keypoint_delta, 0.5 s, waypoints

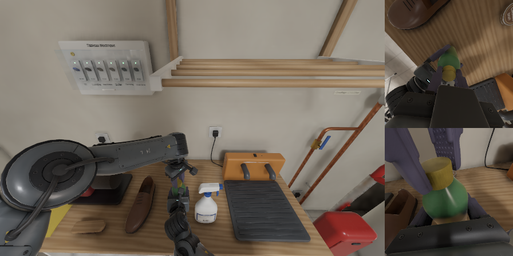R -68 643 410, -5 40 91, 100 0 5, 70. L -68 551 393, 0 100 -1, 68 0 74, 32. Base. Head 10 32. Camera 750, 0 53 85, 100 0 0

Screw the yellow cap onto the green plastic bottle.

R502500500472500497520500503 L500500500519500518481500482 B500500500 E498502
